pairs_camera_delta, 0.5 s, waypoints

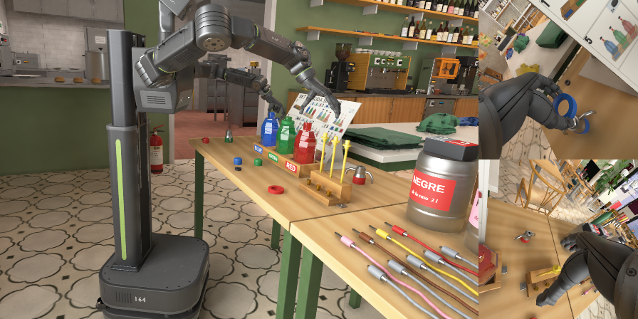R 259 -147 1033, -5 96 27, 94 14 -30, 81, tips 13 -17 100, 18 96 100, 4 97 102, -11 98 98, -23 92 83. L 194 -223 1701, -5 96 28, -100 -3 -6, 45, tips 13 -6 105, 20 -64 105, 5 -64 105, -8 -34 48, -18 -34 43. Base. Camera 1123, 5 -96 -28

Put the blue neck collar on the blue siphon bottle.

R: position x=+0 y=+0 z=+0 thumb thumb_x=+1 thumb_y=+0 thumb_z=+0 index index_x=+0 index_y=+1 index_z=+0 middle middle_x=+0 middle_y=+0 middle_z=+0 ring ring_x=+0 ring_y=+0 ring_z=+0 little little_x=-1 little_y=+2 little_z=-2 | L: position x=-69 y=-22 z=-105 rotation rx=-1.1 ry=+11.0 rz=+3.8 grip=-14 thumb thumb_x=+1 thumb_y=-17 thumb_z=-1 index index_x=-1 index_y=+8 index_z=-1 middle middle_x=+0 middle_y=+8 middle_z=-1 ring ring_x=+0 ring_y=+0 ring_z=+0 little little_x=+1 little_y=+1 little_z=+1 | base forward=+0 left=+0 turn_left=+0.0
